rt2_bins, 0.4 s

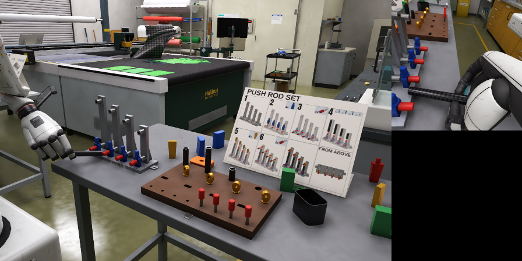R 515 347 13, 39 -20 -90, -36 -93 5, 5, tips 25 46 154, 26 83 157, 9 63 94, -14 58 85, -30 58 77. Base. Camera -53 -539 462, 79 51 -33, 55 -83 2

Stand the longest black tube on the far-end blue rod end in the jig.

0 128 128 135 128 128 128 251 128 128 128 128 128 128 128 128 128 128 128 128 128 128 128 128 128 128
